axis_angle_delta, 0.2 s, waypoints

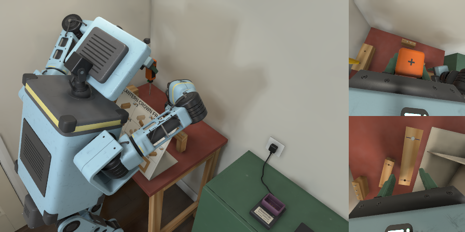R 512 -60 149, 0 0 -100, -92 -39 0, 64. L 527 136 365, 63 4 -77, 7 -100 0, 42. Base. Camera -239 -782 1072, 55 52 -65, 73 -67 8

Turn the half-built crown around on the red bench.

right position: -0.1 0.8 -0.9; rotation: 0.33 0.12 -0.94 9.1
left position: 0.0 0.0 0.1; gripper: 3.2
